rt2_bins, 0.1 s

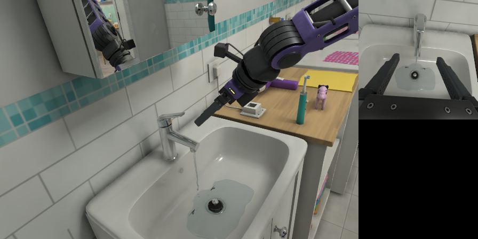R 596 -49 1047, 69 -1 -73, 0 -100 1, 80. Camera 282 410 1347, 59 -64 -49, -78 -62 -13

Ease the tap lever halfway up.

1 128 128 128 128 128 128 1
